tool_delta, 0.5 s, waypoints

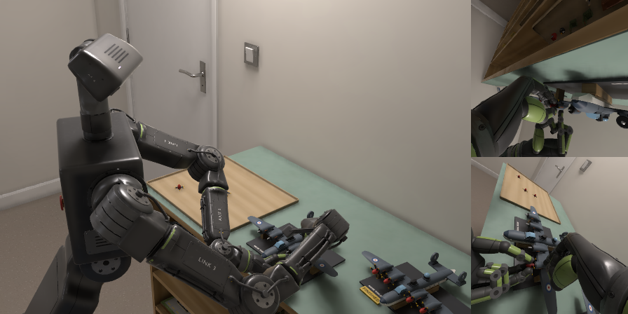R 208 890 1204, -1 98 19, -14 -19 97, 0, tips 21 44 80, 18 46 124, 6 44 74, -10 40 66, -22 38 59. L 170 910 1176, 85 -13 50, -40 -78 48, 4, tips 15 -36 124, 24 -55 125, 6 -55 126, -10 -41 61, -22 -41 55. Base. Camera 969, 0 45 89, 100 -1 0

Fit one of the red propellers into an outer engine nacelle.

R503492520502502501500t500501500i498507502m500500501r500500500l500500500 L502502511500500500496t500495498i499502500m500503498r500500500l501501499 B500500500
